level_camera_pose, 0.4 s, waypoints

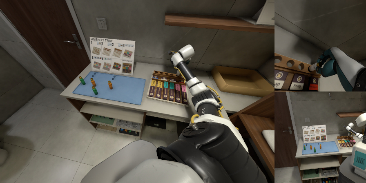R 367 444 654, 12 99 6, 47 -11 87, 12, tips 15 33 124, 22 61 125, 4 60 123, -10 40 66, -22 39 59. Base. Head -32 47. Camera 579, 2 76 65, 100 -2 0
R592611414512599506547489587012t500500500i500500500m500500500r500500500l500500500 B500500500 E500500

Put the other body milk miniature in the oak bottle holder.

R591612413512599506547489587000t500506498i500497499m500497499
